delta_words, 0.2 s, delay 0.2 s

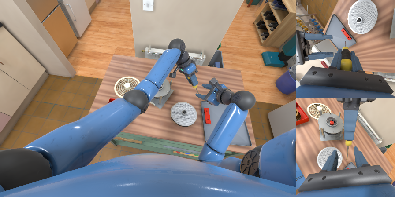R 285 599 380, -32 71 63, 57 -40 72, 50. L 247 595 438, 53 81 -27, -36 49 79, 27. Base. Head -1 61. Camera 873, 0 87 49, 100 0 0

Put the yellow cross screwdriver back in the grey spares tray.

R right 24 up 18 away 1 tipnear 2 cw 7 tipleft 7 L right 29 down 1 near 12 tipnear 8 ccw 5 tipright 5 close 26 B500500500
